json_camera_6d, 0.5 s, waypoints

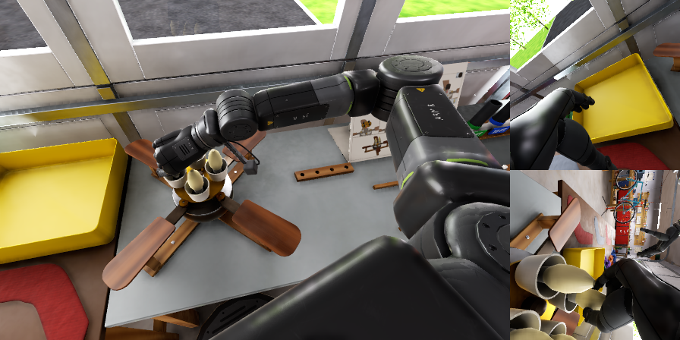R -198 -17 532, -52 4 85, -68 58 -45, 16, tips 15 26 124, 15 69 125, 6 45 63, -10 43 56, -22 41 51. L -523 66 348, 0 61 79, 47 70 -54, 96, tips 15 12 123, 21 -106 124, 4 -106 125, -13 -107 122, -28 -104 102. Base. Head -28 52. Camera 643, 0 -61 -79
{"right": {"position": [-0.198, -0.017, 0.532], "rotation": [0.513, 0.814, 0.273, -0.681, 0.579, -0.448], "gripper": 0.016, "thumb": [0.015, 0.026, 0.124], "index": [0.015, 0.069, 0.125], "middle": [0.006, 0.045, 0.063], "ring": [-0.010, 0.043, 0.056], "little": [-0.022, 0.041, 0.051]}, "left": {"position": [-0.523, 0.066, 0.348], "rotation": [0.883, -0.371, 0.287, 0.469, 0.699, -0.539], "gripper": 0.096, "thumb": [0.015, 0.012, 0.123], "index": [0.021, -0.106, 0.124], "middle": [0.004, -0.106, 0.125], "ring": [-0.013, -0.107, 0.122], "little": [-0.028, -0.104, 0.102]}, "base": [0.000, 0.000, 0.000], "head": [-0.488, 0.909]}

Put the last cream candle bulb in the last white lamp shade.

{"right": {"position": [-0.199, -0.012, 0.538], "rotation": [0.517, 0.813, 0.266, -0.681, 0.580, -0.448], "gripper": 0.001, "thumb": [0.017, 0.047, 0.118], "index": [0.018, 0.048, 0.119], "middle": [0.006, 0.044, 0.063], "ring": [-0.010, 0.043, 0.056], "little": [-0.021, 0.041, 0.051]}, "left": {"position": [-0.523, 0.066, 0.348], "rotation": [0.883, -0.371, 0.288, 0.469, 0.699, -0.539], "gripper": 0.096, "thumb": [0.015, 0.012, 0.123], "index": [0.021, -0.106, 0.124], "middle": [0.004, -0.106, 0.125], "ring": [-0.013, -0.107, 0.122], "little": [-0.028, -0.104, 0.102]}, "base": [0.000, 0.000, 0.000], "head": [-0.486, 0.907]}
